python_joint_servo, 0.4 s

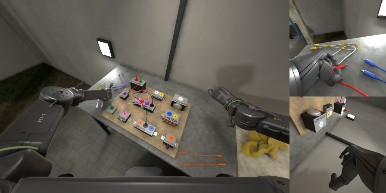R joints 37 98 -63 135 -12 -44 28, 473 -400 236, 67 -64 -38, 69 72 0, 32, tips 12 9 91, 13 70 92, 6 37 62, -8 34 55, -17 33 50. L joints 77 27 -127 57 -140 49 -19, 677 322 -2, 52 -13 -85, -24 -97 0, 0, tips 14 -30 90, 15 -48 92, 6 -37 54, -8 -33 49, -18 -33 44. Torso joints 820. Base. Head 0 50. Camera 131 -1 621, 64 0 -77, 0 -100 0
right.servo_j([0.642, 1.702, -1.099, 2.355, -0.214, -0.761, 0.495])
right.gripper.move(0.032)
right.move_thumb(0.012, 0.009, 0.091)
right.move_index(0.013, 0.070, 0.092)
right.move_middle(0.006, 0.037, 0.062)
right.move_ring(-0.008, 0.034, 0.055)
right.move_little(-0.017, 0.033, 0.050)
left.servo_j([1.336, 0.478, -2.213, 0.992, -2.442, 0.857, -0.334])
left.gripper.move(0.000)
left.move_thumb(0.014, -0.030, 0.090)
left.move_index(0.015, -0.048, 0.092)
left.move_middle(0.006, -0.037, 0.054)
left.move_ring(-0.008, -0.033, 0.049)
left.move_little(-0.018, -0.033, 0.044)
torso.move(0.820)
base.move(0.000, 0.000, 0.000)
head.move(0.001, 0.873)

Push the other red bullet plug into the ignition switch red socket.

right.move_thumb(0.013, 0.008, 0.091)
right.move_middle(0.006, 0.036, 0.062)
left.servo_j([1.402, 0.525, -2.209, 1.095, -2.434, 0.905, -0.350])
left.move_thumb(0.017, -0.046, 0.081)
left.move_index(0.019, -0.033, 0.082)
left.move_middle(0.006, -0.037, 0.053)
left.move_ring(-0.008, -0.034, 0.047)
left.move_little(-0.018, -0.034, 0.043)
head.move(-0.002, 0.874)
